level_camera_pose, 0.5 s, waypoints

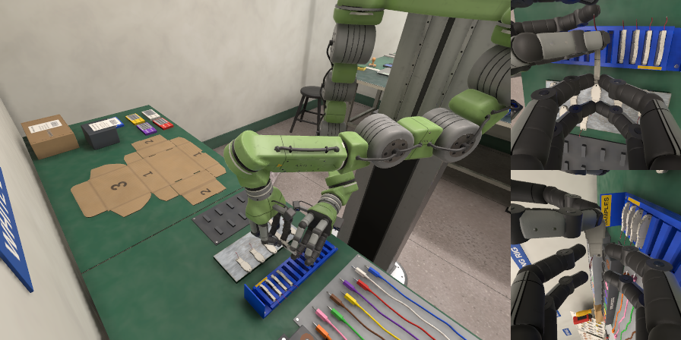R 123 540 410, -54 20 -82, 16 98 14, 21, tips 19 -19 146, 18 19 147, -18 17 146, -18 -18 146. L 64 537 460, 29 96 -1, -71 21 -67, 1, tips 18 9 146, 18 -8 146, -18 -5 145, -18 6 145. Base. Camera 636, 1 59 81, 100 -2 0
R531635352446520418516598514021t500500500i500500500m500500500r500500500 L516634365529596499429521433001t500500500i500500500m500500500r500500500 B500500500

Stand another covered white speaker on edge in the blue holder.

R537635362i500500499m500502500r500499500 L516634365529596499429521433000t500490496i500516493m500513493r500486493
